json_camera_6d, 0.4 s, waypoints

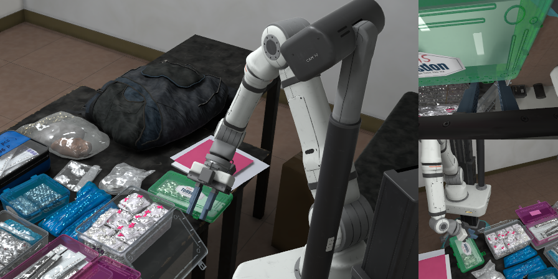R -32 188 1699, -38 92 -11, 87 31 -39, 28. Camera 1866, 6 -84 -54
{"arm": {"position": [-0.032, 0.188, 1.699], "rotation": [0.319, 0.248, 0.915, 0.867, 0.315, -0.388], "gripper": 0.028}}

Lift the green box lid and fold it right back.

{"arm": {"position": [-0.033, 0.190, 1.698], "rotation": [0.458, -0.199, 0.867, 0.868, 0.312, -0.387], "gripper": 0.028}}
